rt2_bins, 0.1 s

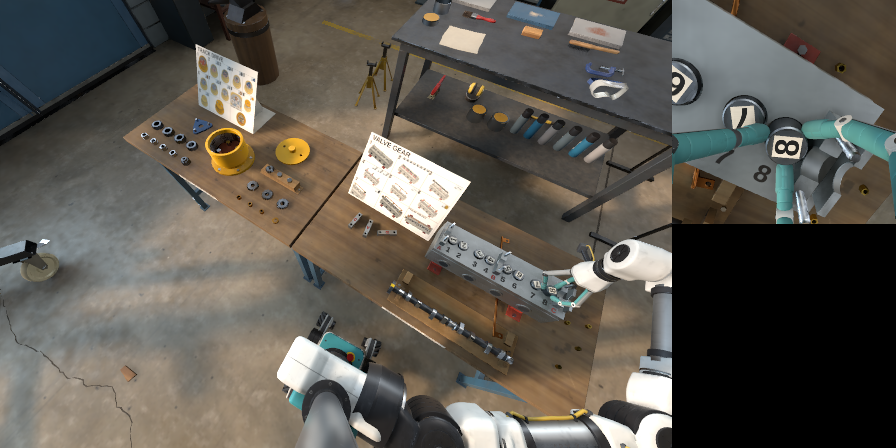R 576 -533 156, -1 -6 -100, -10 -99 6, 31, tips 0 -20 198, 21 12 199, -19 12 199. Base. Camera 94 18 1010, 39 21 -90, 46 -89 -1

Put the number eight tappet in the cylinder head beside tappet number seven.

0 128 128 128 128 128 128 206 128 127 128 129 129 128 127 129 128 128 128 128
